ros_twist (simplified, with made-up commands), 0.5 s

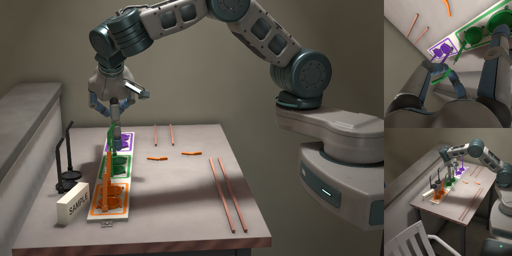R 573 -326 138, -2 -59 -81, 100 1 -3, 5, tips 0 -12 158, 118 0 144, 0 12 157, -115 0 146. Base. Camera 658 936 494, -22 -93 -31, -97 23 0

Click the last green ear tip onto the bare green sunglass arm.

twist: {linear: {x: 0.001, y: 0.000, z: -0.021}, angular: {x: -0.03, y: 0.00, z: -0.23}}
gripper: {position: 0.000}
thumb: {thumb_x: 0.000, thumb_y: 0.000, thumb_z: 0.000}
index: {index_x: -0.003, index_y: 0.000, index_z: 0.002}
middle: {middle_x: 0.000, middle_y: 0.002, middle_z: 0.001}
ring: {ring_x: 0.000, ring_y: 0.000, ring_z: 0.000}
cmd_vel: {linear: {x: 0.000, y: 0.000}, angular: {z: 0.000}}
